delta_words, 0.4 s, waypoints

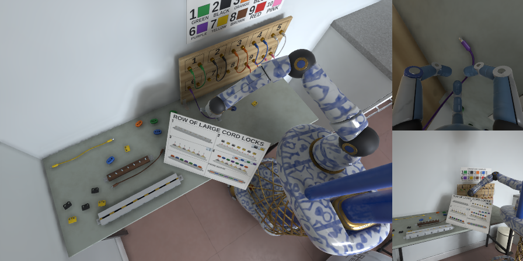R 131 958 548, 4 91 42, -50 38 -78, 26, tips 0 -21 133, 18 10 133, -18 10 132. Base. Camera 1016, 4 91 41, 100 -4 0

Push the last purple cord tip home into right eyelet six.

R right 33 up 7 near 6 tipnear 9 cw 15 tipright 6 open 1i500500500m500500500 B500500500
